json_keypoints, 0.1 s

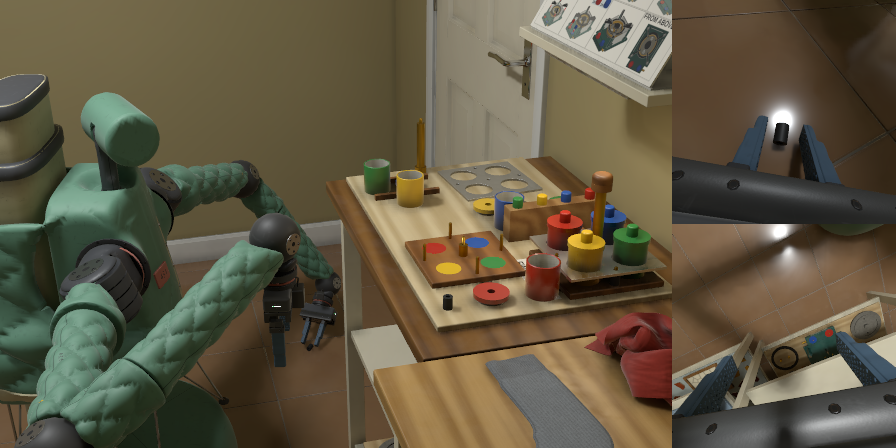R 447 -423 725, 0 0 -100, 0 100 0, 110. L 429 680 27, -29 -73 -62, -93 37 0, 36. Base. Camera 585 -1811 1603, -2 91 -42, 100 1 -4
{"right": {"points": [447.0, -422.3, 844.7, 446.7, -487.6, 724.8, 446.7, -357.6, 724.6]}, "left": {"points": [463.8, 767.3, 100.8, 402.6, 690.4, 26.5, 454.9, 669.3, 26.7]}, "base": [0.0, 0.0, 0.000]}

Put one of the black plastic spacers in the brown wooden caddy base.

{"right": {"points": [447.0, -422.3, 844.5, 446.7, -487.7, 724.7, 446.7, -357.7, 724.4]}, "left": {"points": [463.8, 767.3, 91.2, 402.7, 690.4, 16.7, 454.9, 669.3, 16.9]}, "base": [-0.1, 0.1, 0.000]}
